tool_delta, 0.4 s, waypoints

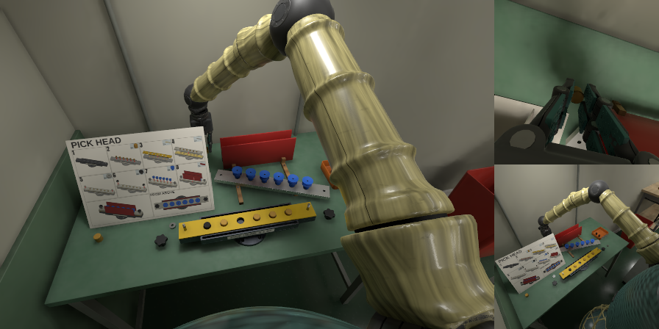R -173 642 775, 1 100 2, 98 -2 19, 18. Base. Head -22 44. Camera 1575, 0 70 72, 100 0 0

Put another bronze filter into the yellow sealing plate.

R490505402502498500482 B500500500
